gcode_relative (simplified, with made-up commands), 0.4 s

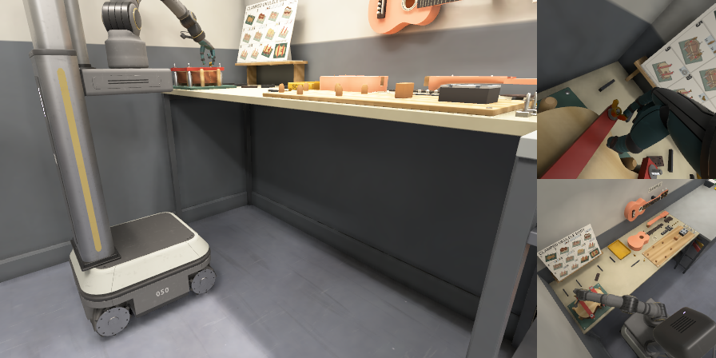R 543 314 923, 1 0 -100, 100 10 1, 26, tips 13 13 105, 13 66 105, 5 37 63. Base. Camera -286 -1228 877, 58 74 -32, 78 -62 -1

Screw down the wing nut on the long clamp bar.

G91 G1 X-15.1 Y22.7 Z-0.3 A0.0 B0.0 C0.0 S26.0
M100 (index) 0.0 -1.0 0.1
